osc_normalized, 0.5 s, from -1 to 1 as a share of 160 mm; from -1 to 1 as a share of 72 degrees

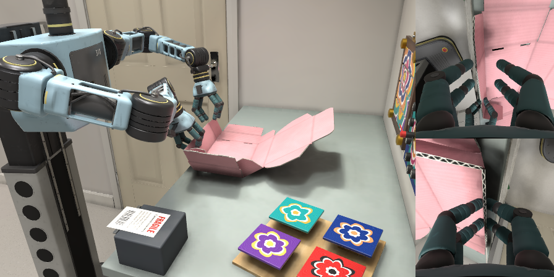R 368 125 52, 40 12 -91, -91 21 -37, 0, tips 18 -8 129, 19 6 128, -19 7 129, -19 -7 129. L 400 288 99, 20 -21 -96, 94 -24 25, 34, tips 18 25 131, 19 -25 131, -19 -25 131, -19 25 131. Base. Camera 549 -852 517, -13 91 -40, 99 12 -5

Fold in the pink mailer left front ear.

[-0.076, -0.105, -0.007, 0.006, 0.033, 0.007, 1.00, 0.000, 0.000, 0.000, 0.000, 0.000, 0.000, 0.000, 0.000, 0.000, 0.000, 0.000, 0.000, 0.002, 0.133, 0.078, 0.081, 0.158, 0.014, 0.38, 0.000, 0.000, 0.000, 0.000, 0.000, 0.000, 0.000, 0.000, 0.000, 0.000, 0.008, 0.002, 0.000, 0.000, 0.000]
